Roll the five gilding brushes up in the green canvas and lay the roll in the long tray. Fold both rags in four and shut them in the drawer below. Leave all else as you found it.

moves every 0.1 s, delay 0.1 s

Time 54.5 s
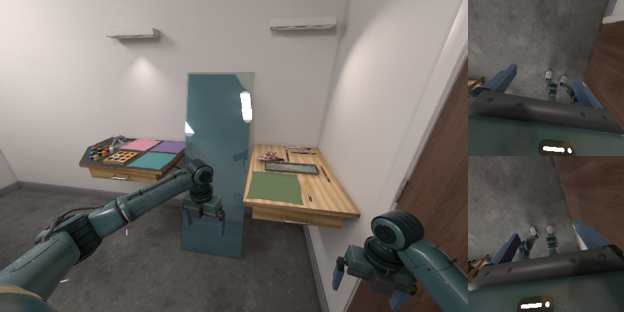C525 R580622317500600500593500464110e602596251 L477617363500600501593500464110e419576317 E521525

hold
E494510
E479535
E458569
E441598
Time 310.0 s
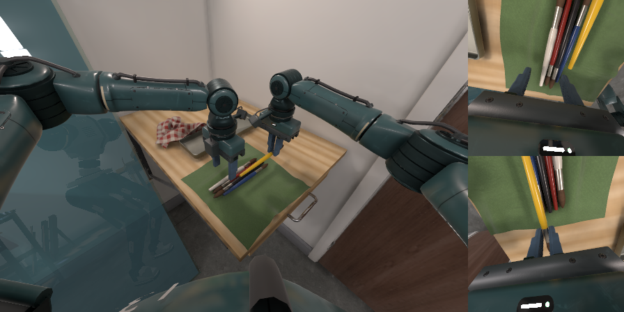C542 R531595362500600501432500574012e577548303 L492593340500600500567500426058e422527316 E508542

R473504486 L472494496e475497490
R472504486499500500500 L471496498499500500497
R473505487 L472498500
R478505489 L477499501500500501497
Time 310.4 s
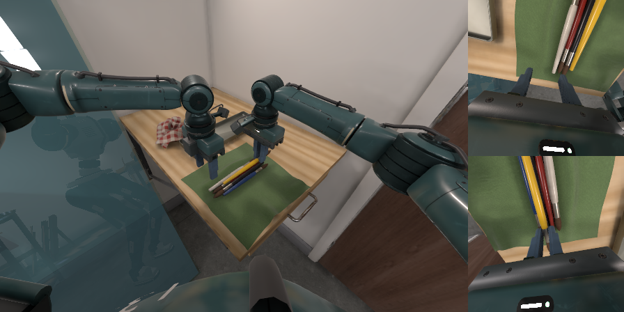C542 R520597356500600500432500574012e572550304 L480591339500600500567500426052e411527311 E508542

R485503492 L484499501500500501500
R493501496 L492499501500500500497
hold
L500500500500500500497
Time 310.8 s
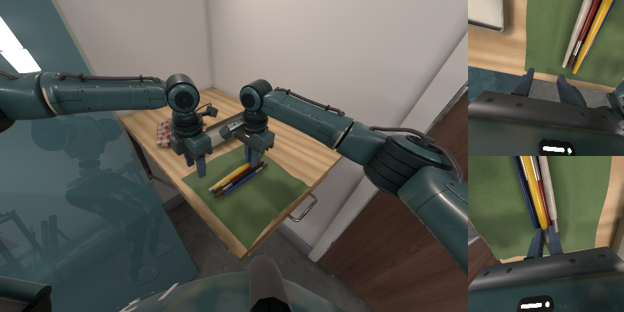C542 R516598354500600500432500574012e570551304 L476591340500600500567500426046e408527309 E508542

hold
L500500500500500500497
hold
L500500500500500500497
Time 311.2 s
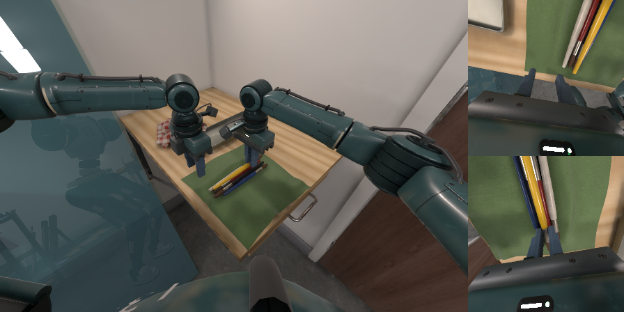C542 R516598354500600500432500574012e570551304 L476591340500600500567500426040e408527310 E508542

hold
L500500500500500500497
hold
L500500500500500500497
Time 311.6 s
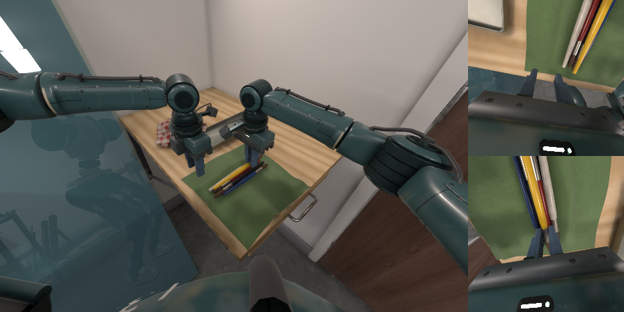C542 R516598354500600500432500574012e570551304 L476591340500600500567500426034e408527309 E508542

R499501500
R499502500
R500504499
R500505499
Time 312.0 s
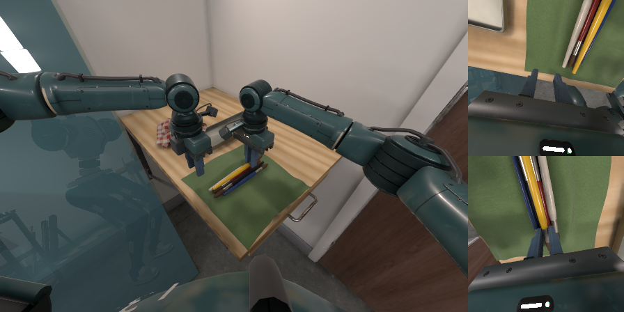C542 R515599354500600500432500574012e570551304 L476591340500600500567500426031e408527309 E508542

R500505500
R500504500
R500503500
hold
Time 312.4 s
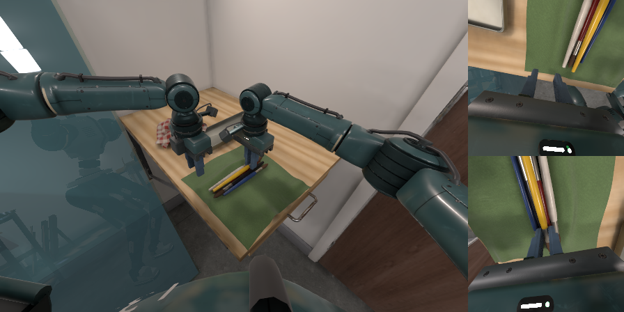C542 R515601354500600500432500574012e570552304 L476591340500600500567500426031e408527310 E508542

hold
hold
R500500500500500500510
R500500500500500500508
hold
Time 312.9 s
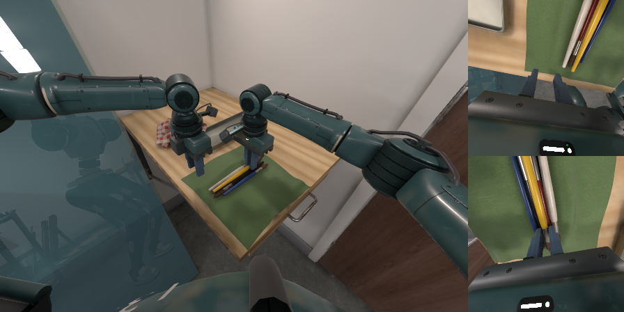C542 R515601354500600500432500574022e570552304 L476591340500600500567500426031e408527309 E508542

hold
hold
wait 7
R500494500500500500503
R500488501500500500505
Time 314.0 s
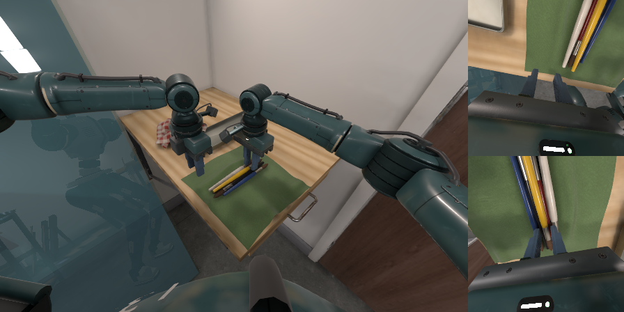C542 R515601354500600500432500574020e570552304 L476591340500600500567500426031e408527310 E508542

R502484506
R504484512
R506484519
R506487522500501500503
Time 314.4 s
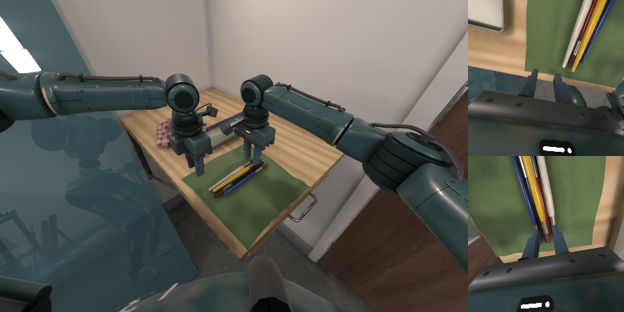C542 R516594357500600500432500574025e568547305 L476591340500600500567500426031e408527310 E508542

R505491519
R504494514501500500500
R502496508
hold
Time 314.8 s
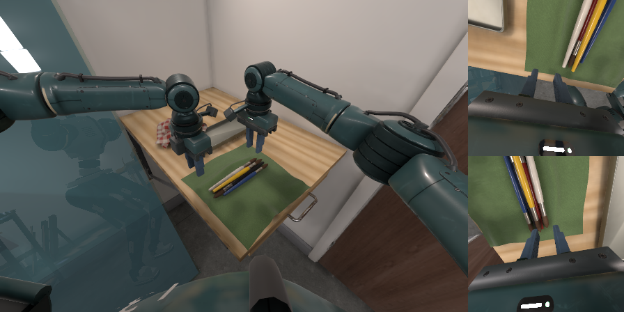C542 R518591364500600500433500574028e564545305 L476591340500600500567500426031e408527309 E508542

R500500500
hold
hold
L501500500 B500500501
R502500499 B500499503
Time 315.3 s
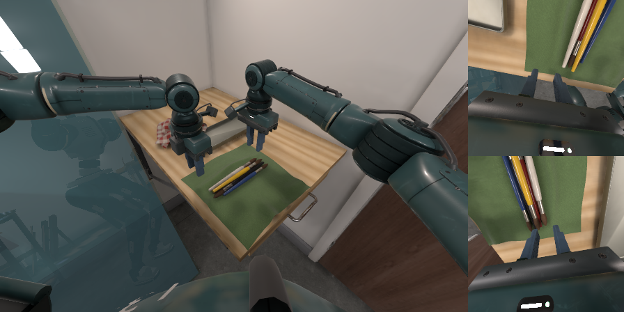C542 R519590365500600500433500574028e564544305 L476591340500600500567500426031e408527310 E508542

R503500499500501500500 L502500500500501500500 B501498504
R505500498500502500500 L503500501 B501497506
R505501498500502500500e507499500 L504500501500502500500 B502497508
R506500498500502500500e509498499 L504500500500502500500 B502496510
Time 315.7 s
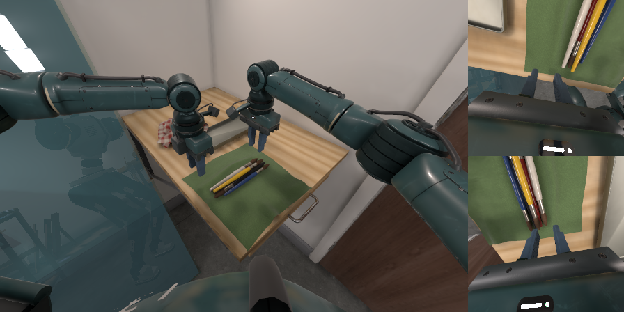C542 R520590364500600500434500575028e566544305 L477591340500600500566500425031e409527310 E508542

R507499498500502500500 L505500501500503500500 B502496512
R509500497500503500500 L506500501500503500500 B502495514
R509500495500503500500 L507500501500503500500 B502495515
R509500495500503500500 L507500501500503500500 B503494516
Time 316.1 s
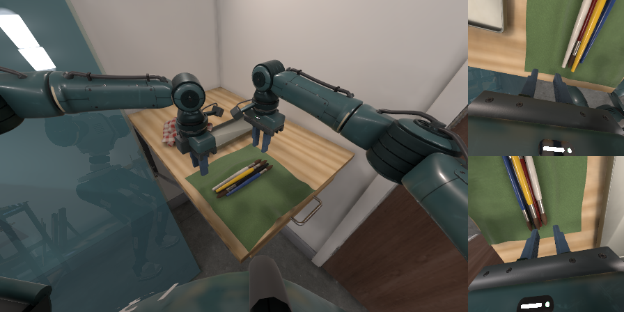C542 R524590363500600501437500578028e570544305 L479590340500600500563500422031e411527311 E508542

R510500495500504500500 L508500500500504500500 B503493518
R511501495499504500500 L508500500500504500500 B503493520
R512500494499504500500 L509500501500504500500 B503492520
R513500493500504500500 L509500501500504500500 B504492521
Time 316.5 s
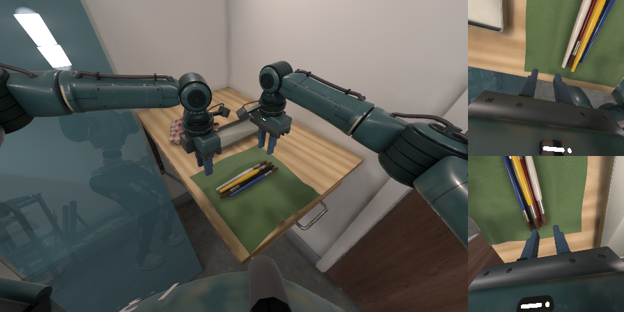C542 R528590361500600500442500581028e576546304 L483590340500600500558500419031e414527313 E508542

R513500493500505500500 L510500500500504500500e510498504 B504492522
R513500493500505500500 L510500500500505500500e509495503 B504492524
R513500492500505500500 L510500500500505500500e508497503 B504491524
R514500492500505500500 L511500500500505500500 B504491525
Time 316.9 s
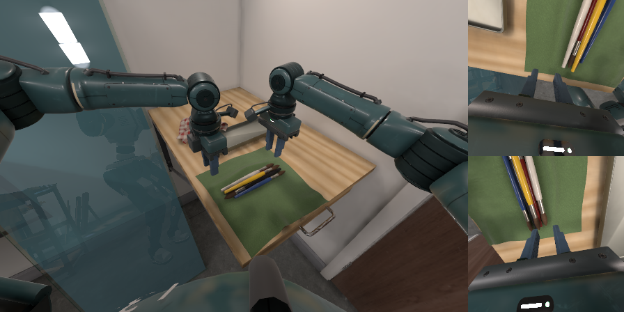C542 R534590357500600500447500585028e583547302 L487590340500600500553500415031e418526314 E508542

R514500492500505500500 L511500500500505500500 B504491525
R513500491500505500500 L510500499500505500500 B504491525
R513500491500505500500 L510500499500505500500 B505490525
R514500491500505500500 L512500499500505500500 B505490525
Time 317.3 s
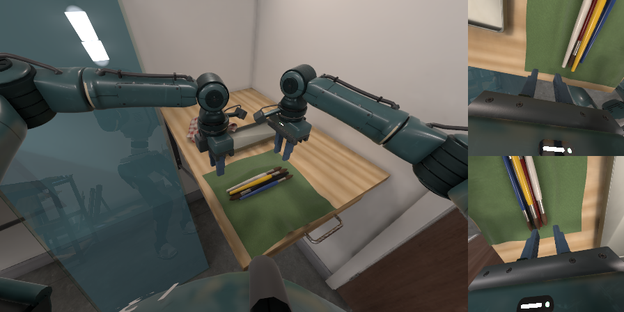C542 R539590354500600501454499589028e589548299 L492590340500600500546500411031e422526316 E508542

R513500490499505500500 L511500499500505500500 B504491525
R512500490499505500500 L510500498500505500500 B504491524
R511500490500505500500 L510500498500505500500 B504491524
R512500491500505500500 L510500499500505500500 B504491524
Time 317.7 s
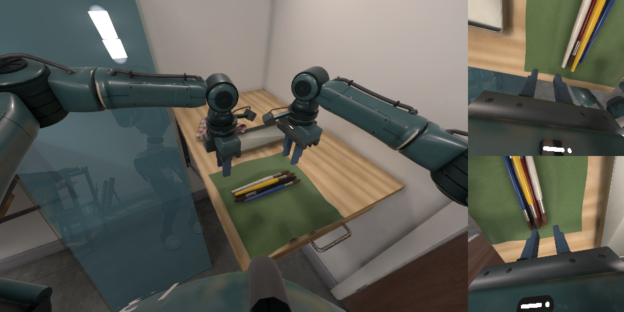C542 R544590350500600500460500592028e594549296 L496590340500600500541500409031e425527317 E508542

R511500491500504500500 L510500499500504500500 B504492523
R510500490500504500500 L509500498500504500500 B504492522
R510501491500504500500 L509500498500504500500 B504492520
R510500491500504500500 L508500498500504500500 B503493520
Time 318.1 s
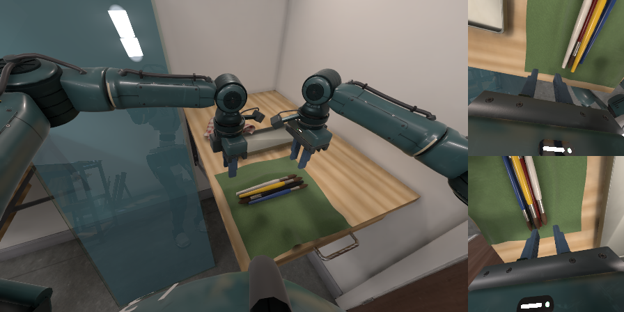C542 R549590346500600501466499594028e601550293 L500590339499600500534500406031e429527318 E508542

R508500492500504500500e510497494 L507500498500504500500 B503493518
R507500492499503500500 L506500498500504499500 B503494517
R507500493500503500500 L507500498500503500500 B503494516
R506500494500503500500 L506500498500502500500 B502495514
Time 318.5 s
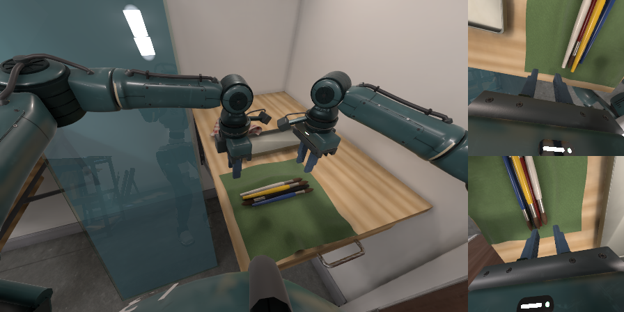C542 R552590342500600500471500596028e605550290 L503591338500600500529500404031e431527318 E508542

R505500494500502500500 L505500498500502500500 B502495512
R505500495500502500500 L504500499500502500500 B502496510
R504500496500502500500 L504500499500502500500 B501497509
R502500497 L503500499 B501498507
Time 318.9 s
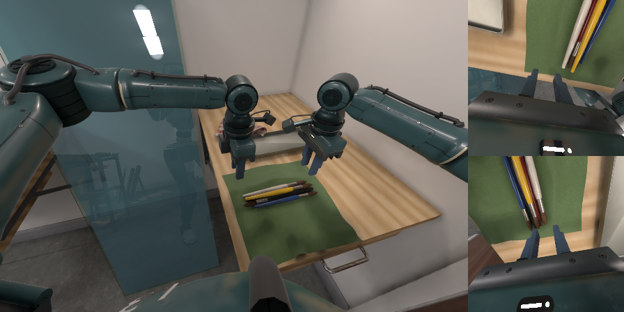C542 R554590340500600501474499597028e607550289 L505591338499600500526500403031e433527319 E508542

R502499497 L501500499500501500500 B501498505
R502500499500501500500 L501500500500501500500 B501499503
hold
hold
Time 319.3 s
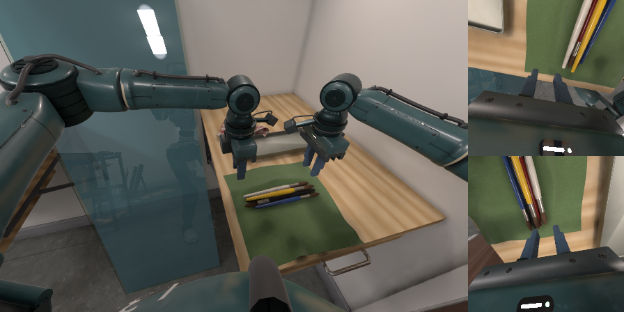C542 R555590340500600501475499597028e607550288 L505591337500600500525500403031e433527319 E508542

hold
hold
E499500
E486500
E468500
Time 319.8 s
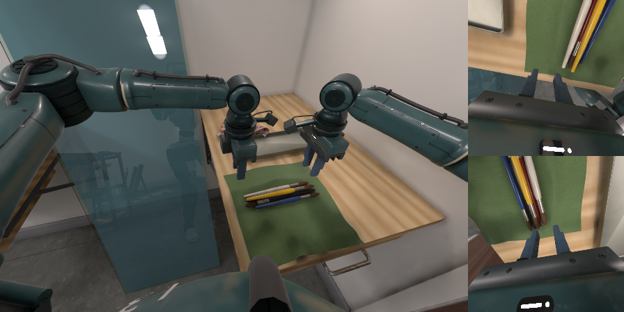C542 R554590340500600501474499597028e607550289 L504590337500600500526500403031e432527318 E507542

E457500
E463500
hold
hold
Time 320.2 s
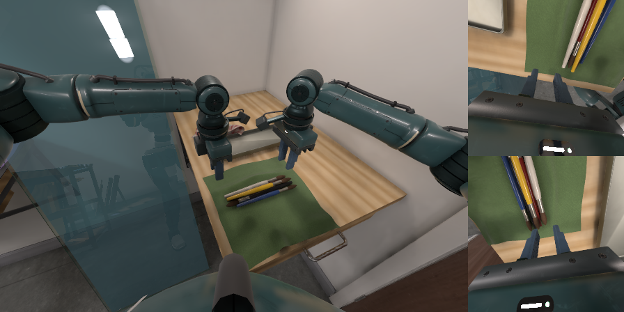C542 R537590347500600501460499592028e597550304 L488590336500600500540500408031e420527307 E499542

hold
hold
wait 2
R498502506 L500503504500500500497
R495504513500500500497 L501505509
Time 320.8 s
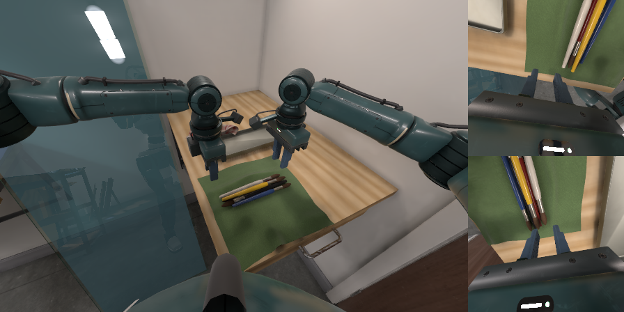C542 R535590347500600501459499591028e595550306 L487591336500600500541500409031e419528306 E498542

R492506521 L501509514500500500497
R489507526500500500500 L501511517
R488509528 L500513517
R489511527 L500515515500500499497
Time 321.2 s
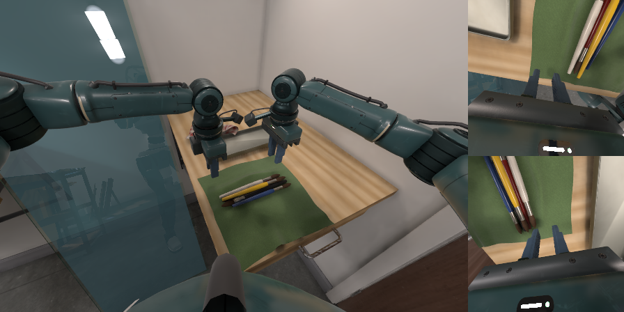C542 R531593357500600500459500591025e587550310 L487594342499600500541500409026e422531307 E498542

R492518521500500500500 L501518511
R494524514500500500497 L501521506
R497525506 L500518502
R499518502 L500513500
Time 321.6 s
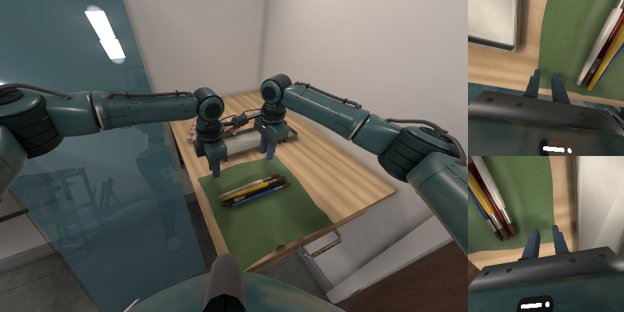C542 R528601364500600500459500591022e580553311 L487602346500600500541499409023e424536308 E498542

R500510500 L500506500
L500503500
R500500500
hold
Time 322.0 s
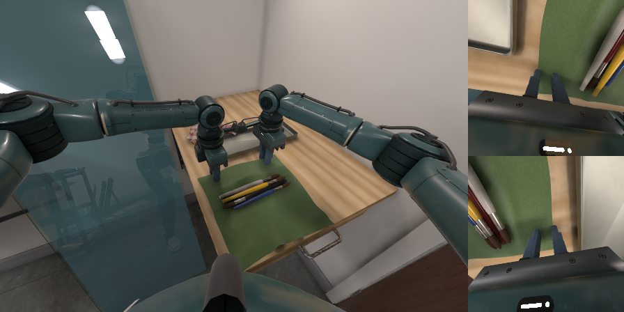C542 R528605365500600500459500591022e580555311 L487605346500600500541500409023e424537308 E498542

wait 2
R500500500 L500500500
R500502500 L500502500
R500503500 L500503500
R500504500 L500504500
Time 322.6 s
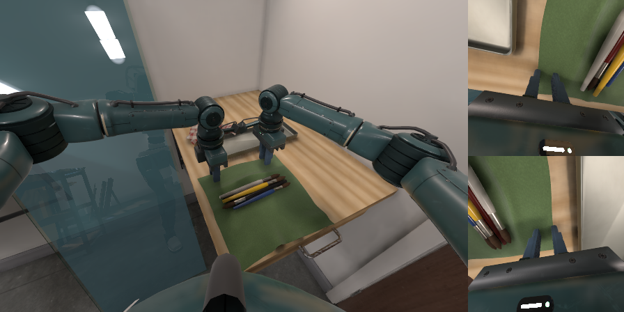C542 R528605365500600500459500591022e580555311 L487605346500600500541500409023e424537308 E498542

R500504500 L500504500
R500505500
hold
hold
R500505500499500500495 L500504500499500500494
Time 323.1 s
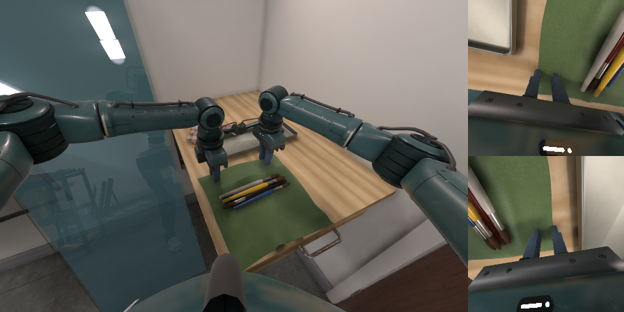C542 R528606365500600500459500591022e580555311 L487605347500600500541500409023e424537308 E498542

hold
R500504500
hold
R500504500500500500497 L500504499500500500497
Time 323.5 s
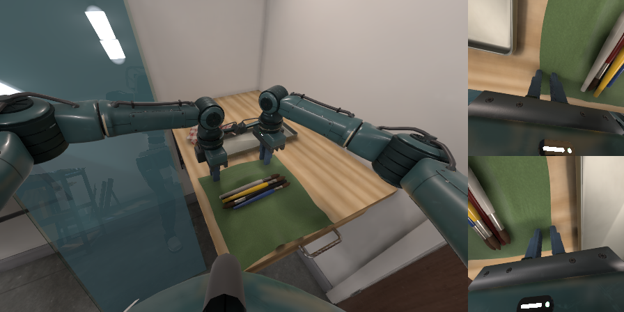C542 R528605365500600500459500591017e580555311 L487605347500600500541500409017e424537308 E498542

R500504499500500500497
hold
hold
R500504500499500500495 L500503500499500500495
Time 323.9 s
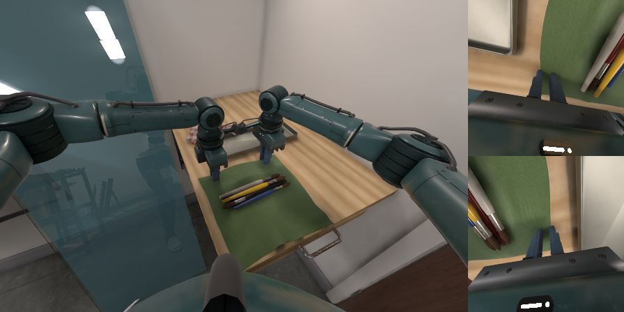C542 R528605365500600501459499591015e580555311 L487605347500600501542501409014e424537308 E498542

hold
L500504499
hold
R501505499499500499497 L500504499499501500497
hold
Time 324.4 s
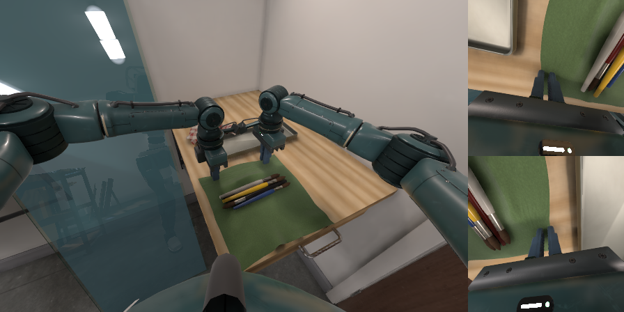C542 R528605365500600500459499591005e580555311 L487605347500600501541500409005e424537308 E498542

R501504499499500500505 L500504500500500500505
hold
R500504500500500500497 L500503500499500501497
hold
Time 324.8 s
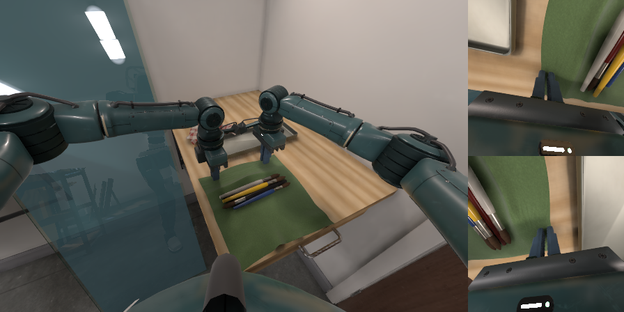C542 R528605365500600500459500591007e580555311 L487605347500600501541500409006e424537308 E498542

L500504500500500500505
R501505500499500500506
hold
hold
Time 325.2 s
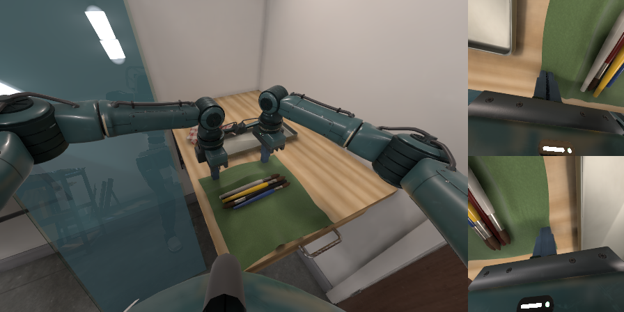C542 R528605365499600500459499591002e580555311 L487605347500600501541500409003e424537308 E498542

R501504499 L500504500499500500495
hold
hold
hold
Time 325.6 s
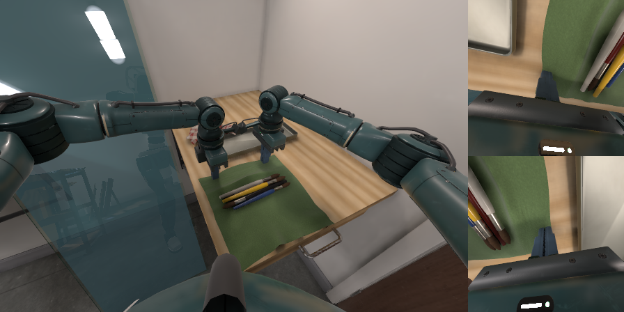C542 R528605365499600500459499591002e580555311 L487605347500600500541500409000e424537308 E498542

hold
R500505500
hold
hold
R501504499
hold
hold
hold
R500505500 L499503500
hold
L500504500
hold
R501504500
hold
hold
hold
hold
R500505500
hold
hold
hold
R501504500
hold
hold
hold
hold
hold
R500505500
hold
hold
hold
R501504500
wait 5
R500505500
hold
hold
hold
R501504500
hold
hold
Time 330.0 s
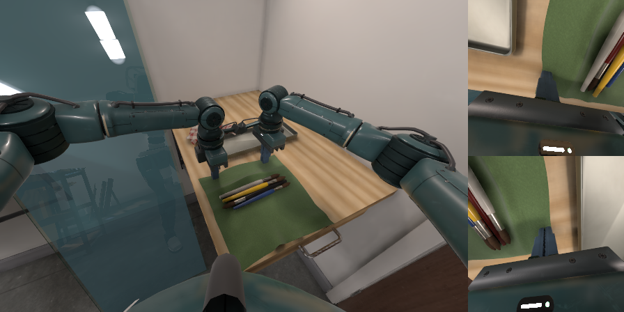C542 R528605365500600500459500591002e580555311 L487605347500600500541500409000e424537308 E498542

hold
hold
hold
R500505500
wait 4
R501500500500501500500 L500500500500499500500
R501497500500503500506 L499496500500497500510
R501495501500509500500 L498495500500491500507
R501494501500515500504 L498495500500485500506
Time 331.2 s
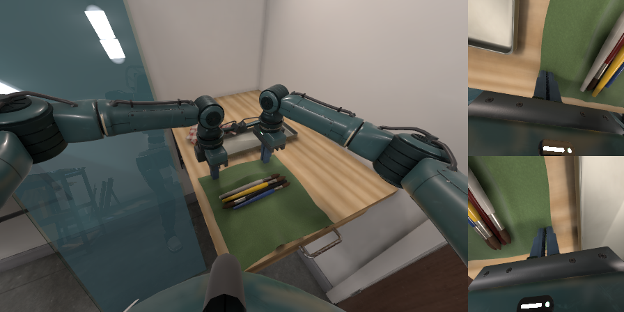C542 R528604365500600500464500593005e580555311 L487604346500600500547500412004e423536308 E498542

R502496502500518499500 L497496500500482500500
R502497503500519499504 L497496500500481500504
R501496502500519500500 L497497499499481501500
R501496502500519500504 L498497499499482501504
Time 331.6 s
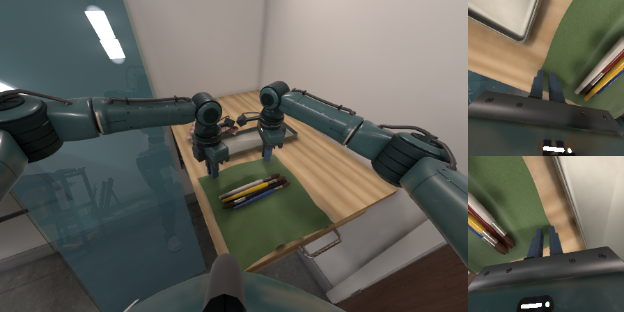C542 R529603366500600500487500599012e580555311 L486603346500600500566500425012e423536308 E498542

R502497502500518500500 L498497500500482500500e498494499
R502497502500518500504 L497497500500482500504
R502497502500518500500 L497497501500482500500
R502497502500518500500 L498497500500482500500
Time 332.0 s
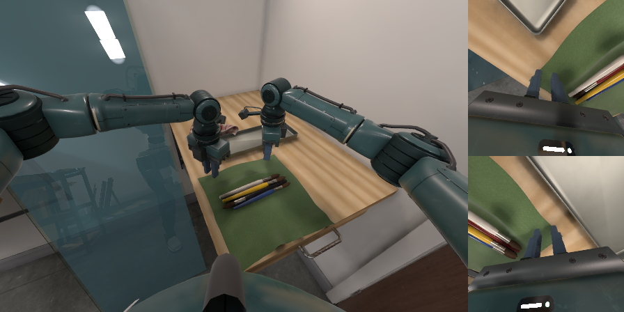C542 R530601367500600500517500599020e579555311 L485601346500600499585500448020e422534307 E498542

R502499502500519500500 L497499500500481500500
R502501502500518500504 L497501500500482500505
R502503502500518500500 L497502500500482500500
R501502502500518500503 L498502500500482500500
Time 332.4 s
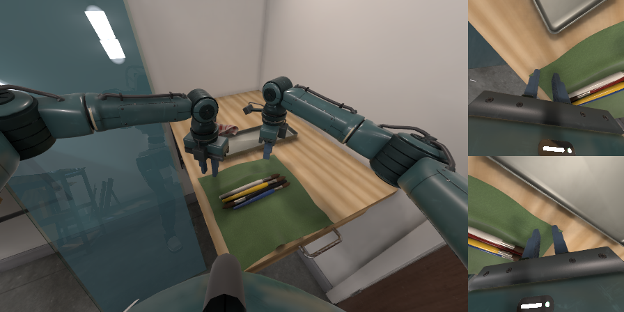C542 R531601367500600500543500590024e579555311 L483601346500600500596500472025e421534307 E498542

R501502502500518500500e499499501 L498502500500482500500
R501502502500518500500 L498503500500482500505
R502502502500519500500 L497503500500481500500e500496500
R502502501500518500505 L497502500500482501500
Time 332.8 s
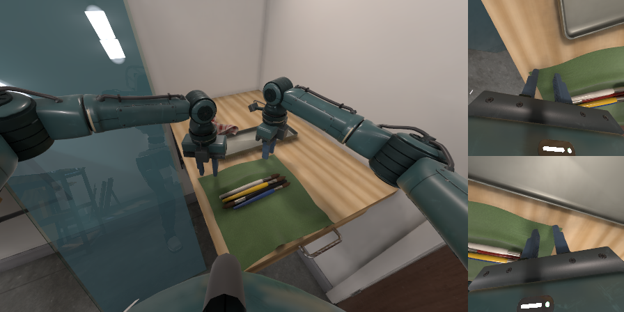C542 R531602368500600500566500576027e579555311 L482602346500600500600500499030e420534307 E498542

R502502501500518500500 L498501500500482500500
R502502502500518500500 L498502500500482500504
R501503502500518500500 L498503500500482500500
R501504502500518500500 L498503500500482500500
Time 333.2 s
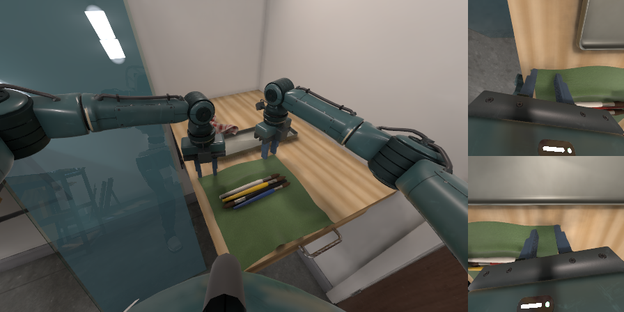C542 R532603369500600500583500556032e579556311 L481603346500600500597500526034e420534306 E498542

R501505501500515500500 L498504500500485500500
R501505501500511500500 L498505500500489500500
hold
hold
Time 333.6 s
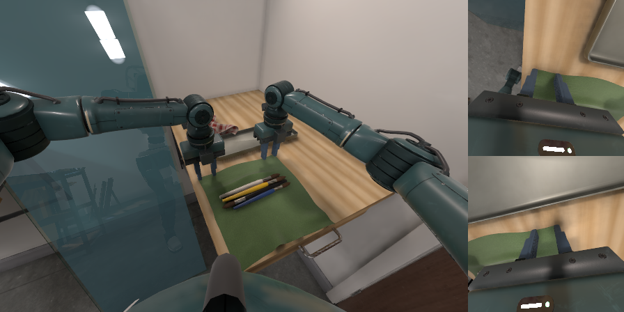C542 R532604369500600500591500541032e578558311 L481604346500600500591500541034e419534306 E498542

R500500500500500500500 L500500500500500500500
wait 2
R499501500500500500503 L500501500
R498502501 L500502502
R498503501 L500503503
R499503501 L500504502
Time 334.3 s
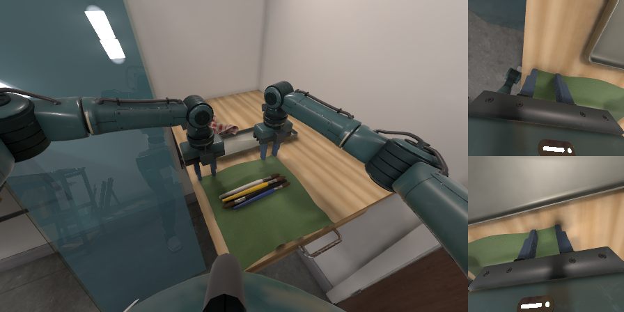C542 R532605370500600500591501541035e578558311 L481605347500600500591500541034e419535307 E498542

R500504500 L500504500
R500504500 L499504500
R500505500
hold
